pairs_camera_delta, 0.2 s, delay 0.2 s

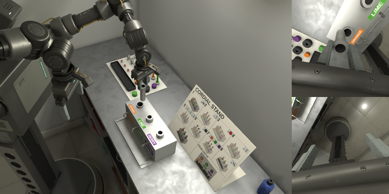R -248 22 897, 0 69 72, -21 70 -68, 110. L -15 -57 1330, 0 69 72, -72 50 -48, 34. Base. Camera 1171, 0 -69 -72

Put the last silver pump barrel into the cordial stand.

R: position x=+0 y=-1 z=+0 | L: position x=-16 y=+19 z=-5 grip=-12 | base forward=+0 left=+0 turn_left=+0.0
